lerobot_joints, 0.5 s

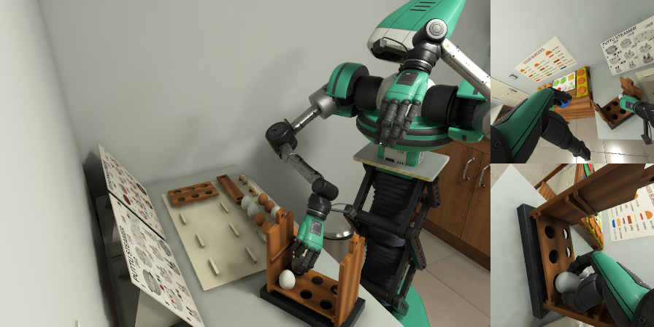R joints 59 28 -79 94 21 -66 25, 546 -51 97, 27 -38 -88, 78 63 -3, 35, tips 15 22 124, 24 73 126, 6 71 125, -10 42 56, -22 42 51. L joints 97 37 -51 107 69 -113 56, 457 125 512, 0 0 -100, -100 0 0, 96, tips 15 12 123, 21 -106 124, 4 -106 125, -13 -107 122, -28 -104 102. Torso joints 328. Base. Camera 1245 402 829, -66 -61 -44, -66 75 -4
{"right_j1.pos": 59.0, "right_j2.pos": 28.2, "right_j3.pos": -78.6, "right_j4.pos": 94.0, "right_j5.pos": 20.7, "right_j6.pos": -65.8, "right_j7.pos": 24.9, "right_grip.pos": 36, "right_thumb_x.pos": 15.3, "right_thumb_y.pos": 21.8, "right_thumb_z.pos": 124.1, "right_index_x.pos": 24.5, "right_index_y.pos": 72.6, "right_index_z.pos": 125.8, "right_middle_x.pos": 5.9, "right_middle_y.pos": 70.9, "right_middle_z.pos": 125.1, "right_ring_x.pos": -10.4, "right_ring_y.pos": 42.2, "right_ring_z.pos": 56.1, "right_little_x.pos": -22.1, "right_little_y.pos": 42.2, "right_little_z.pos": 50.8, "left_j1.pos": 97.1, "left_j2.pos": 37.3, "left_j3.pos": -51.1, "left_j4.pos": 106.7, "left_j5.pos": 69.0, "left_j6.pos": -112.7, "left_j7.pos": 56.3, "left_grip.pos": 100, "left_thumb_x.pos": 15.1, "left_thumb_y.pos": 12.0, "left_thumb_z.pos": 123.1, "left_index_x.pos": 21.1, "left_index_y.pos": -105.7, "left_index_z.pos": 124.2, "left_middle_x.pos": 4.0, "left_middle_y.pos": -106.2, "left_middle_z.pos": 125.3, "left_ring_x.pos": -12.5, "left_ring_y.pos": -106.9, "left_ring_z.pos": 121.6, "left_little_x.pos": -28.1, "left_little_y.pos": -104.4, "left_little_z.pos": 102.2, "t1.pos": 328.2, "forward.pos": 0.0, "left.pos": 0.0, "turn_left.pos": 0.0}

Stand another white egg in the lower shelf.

{"right_j1.pos": 58.4, "right_j2.pos": 28.0, "right_j3.pos": -78.9, "right_j4.pos": 93.1, "right_j5.pos": 20.2, "right_j6.pos": -64.6, "right_j7.pos": 24.7, "right_grip.pos": 21, "right_thumb_x.pos": 15.3, "right_thumb_y.pos": 37.8, "right_thumb_z.pos": 121.1, "right_index_x.pos": 23.3, "right_index_y.pos": 63.5, "right_index_z.pos": 124.2, "right_middle_x.pos": 5.8, "right_middle_y.pos": 63.1, "right_middle_z.pos": 122.4, "right_ring_x.pos": -10.6, "right_ring_y.pos": 42.4, "right_ring_z.pos": 56.0, "right_little_x.pos": -21.7, "right_little_y.pos": 42.2, "right_little_z.pos": 50.7, "left_j1.pos": 97.1, "left_j2.pos": 37.3, "left_j3.pos": -51.1, "left_j4.pos": 106.7, "left_j5.pos": 69.0, "left_j6.pos": -112.7, "left_j7.pos": 56.3, "left_grip.pos": 100, "left_thumb_x.pos": 15.1, "left_thumb_y.pos": 12.0, "left_thumb_z.pos": 123.1, "left_index_x.pos": 21.1, "left_index_y.pos": -105.7, "left_index_z.pos": 124.2, "left_middle_x.pos": 4.0, "left_middle_y.pos": -106.2, "left_middle_z.pos": 125.3, "left_ring_x.pos": -12.5, "left_ring_y.pos": -106.9, "left_ring_z.pos": 121.6, "left_little_x.pos": -28.1, "left_little_y.pos": -104.4, "left_little_z.pos": 102.2, "t1.pos": 328.2, "forward.pos": 0.0, "left.pos": 0.0, "turn_left.pos": 0.0}
